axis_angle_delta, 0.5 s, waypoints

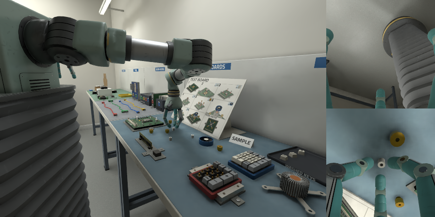R 383 -518 32, 0 -1 -100, 71 70 -1, 26, tips 0 -21 147, 18 10 147, -18 10 146. L 444 90 283, 0 0 -100, 0 -100 0, 142, tips 0 82 147, 71 -41 147, -71 -41 147. Base. Camera -410 -476 300, 97 2 -22, 1 -100 -1

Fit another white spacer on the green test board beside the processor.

right position: 0.0 -0.1 -1.5; rotation: -0.59 -0.60 -0.54 0.2; gripper: 2.6; thumb: 0.0 0.0 0.0; index: 0.0 0.0 0.0; middle: 0.0 0.0 0.0
left position: 0.0 0.0 0.0; rotation: 0.71 -0.71 -0.03 0.1
base: 0.0 0.0 0.0
